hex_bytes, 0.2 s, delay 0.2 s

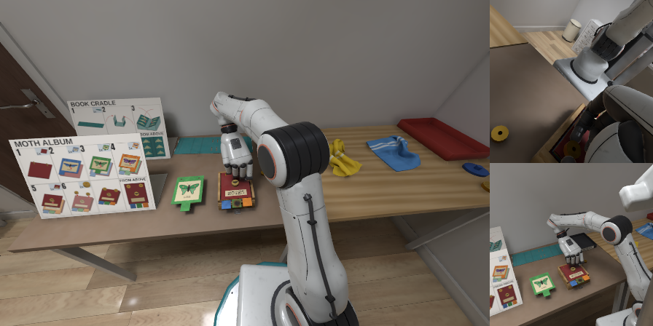R -7 537 473, 2 100 1, 35 0 -94, 10, tips 24 43 154, 25 88 156, 9 61 99, -14 57 88, -31 56 79. Base. Camera 594, 0 70 71, 100 0 0

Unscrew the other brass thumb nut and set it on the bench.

7FE8028047FE805661FFF80381C7F08077CE7EE8007FF7DD8007FB7F48028017EF800800800
